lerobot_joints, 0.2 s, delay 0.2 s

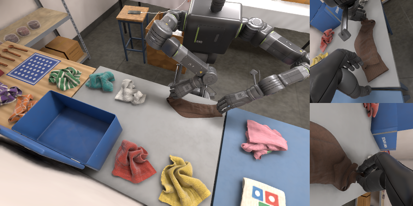R joints 116 6 -119 98 87 -109 110, 447 -119 834, -35 -47 -81, 80 -60 0, 0, tips 18 46 122, 23 59 126, 4 55 124, -13 52 122, -27 53 109. L joints 88 56 -77 107 102 -62 -28, 478 160 851, 0 0 -100, -26 97 0, 55, tips 14 -12 125, 21 -82 125, 4 -82 126, -13 -82 122, -28 -85 109. Torso joints 182. Base. Camera 964 -108 1514, -53 -14 -84, -25 97 0
{"right_j1.pos": 116.5, "right_j2.pos": 6.3, "right_j3.pos": -118.9, "right_j4.pos": 98.1, "right_j5.pos": 87.5, "right_j6.pos": -108.7, "right_j7.pos": 110.0, "right_grip.pos": 0, "right_thumb_x.pos": 17.8, "right_thumb_y.pos": 45.7, "right_thumb_z.pos": 121.7, "right_index_x.pos": 22.9, "right_index_y.pos": 59.0, "right_index_z.pos": 126.1, "right_middle_x.pos": 4.0, "right_middle_y.pos": 55.1, "right_middle_z.pos": 124.3, "right_ring_x.pos": -12.6, "right_ring_y.pos": 51.5, "right_ring_z.pos": 122.0, "right_little_x.pos": -27.4, "right_little_y.pos": 53.5, "right_little_z.pos": 109.3, "left_j1.pos": 88.2, "left_j2.pos": 55.6, "left_j3.pos": -76.5, "left_j4.pos": 106.8, "left_j5.pos": 101.5, "left_j6.pos": -62.4, "left_j7.pos": -28.0, "left_grip.pos": 58, "left_thumb_x.pos": 14.4, "left_thumb_y.pos": -11.6, "left_thumb_z.pos": 124.6, "left_index_x.pos": 21.2, "left_index_y.pos": -81.9, "left_index_z.pos": 125.4, "left_middle_x.pos": 4.0, "left_middle_y.pos": -82.1, "left_middle_z.pos": 125.5, "left_ring_x.pos": -12.5, "left_ring_y.pos": -82.1, "left_ring_z.pos": 121.7, "left_little_x.pos": -27.6, "left_little_y.pos": -84.6, "left_little_z.pos": 109.5, "t1.pos": 182.0, "forward.pos": 0.0, "left.pos": 0.0, "turn_left.pos": 0.0}

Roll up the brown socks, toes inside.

{"right_j1.pos": 115.1, "right_j2.pos": 4.1, "right_j3.pos": -119.1, "right_j4.pos": 94.3, "right_j5.pos": 87.0, "right_j6.pos": -108.7, "right_j7.pos": 108.6, "right_grip.pos": 0, "right_thumb_x.pos": 18.4, "right_thumb_y.pos": 65.4, "right_thumb_z.pos": 111.7, "right_index_x.pos": 19.7, "right_index_y.pos": 42.1, "right_index_z.pos": 119.6, "right_middle_x.pos": 4.2, "right_middle_y.pos": 49.7, "right_middle_z.pos": 121.6, "right_ring_x.pos": -12.6, "right_ring_y.pos": 51.9, "right_ring_z.pos": 122.0, "right_little_x.pos": -27.5, "right_little_y.pos": 53.8, "right_little_z.pos": 109.3, "left_j1.pos": 88.3, "left_j2.pos": 55.6, "left_j3.pos": -76.5, "left_j4.pos": 106.8, "left_j5.pos": 101.5, "left_j6.pos": -62.4, "left_j7.pos": -28.0, "left_grip.pos": 58, "left_thumb_x.pos": 14.5, "left_thumb_y.pos": -11.4, "left_thumb_z.pos": 124.6, "left_index_x.pos": 21.2, "left_index_y.pos": -82.2, "left_index_z.pos": 125.4, "left_middle_x.pos": 4.1, "left_middle_y.pos": -81.9, "left_middle_z.pos": 125.5, "left_ring_x.pos": -12.5, "left_ring_y.pos": -82.8, "left_ring_z.pos": 121.7, "left_little_x.pos": -27.6, "left_little_y.pos": -84.6, "left_little_z.pos": 109.4, "t1.pos": 182.0, "forward.pos": 0.0, "left.pos": -0.2, "turn_left.pos": 0.0}
